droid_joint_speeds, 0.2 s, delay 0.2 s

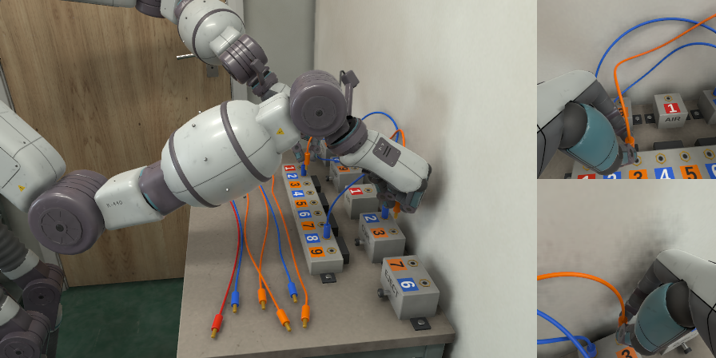R joints 51 12 10 84 5 -79 43, 878 -400 961, 27 35 -90, 70 -71 -7, 0, tips 20 44 153, 24 70 156, 8 56 78. L joints 95 23 -99 90 43 -51 103, 786 -128 942, 1 -45 -90, -99 -12 5, 0, tips 20 -45 153, 24 -72 156, 9 -56 78. Torso joints 525. Camera 537 -1015 1372, 16 87 -47, 98 -19 -2

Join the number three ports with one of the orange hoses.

[0.00, 0.00, 0.00, -0.02, 0.00, 0.02, 0.00, 1.00, -0.005, -0.035, 0.015, -0.010, 0.035, 0.015, 0.000, 0.000, 0.000, 0.00, -0.01, -0.02, -0.02, 0.00, 0.02, 0.01, 1.00, -0.002, 0.034, 0.015, -0.005, -0.033, 0.019, 0.000, 0.000, 0.000, 0.000]
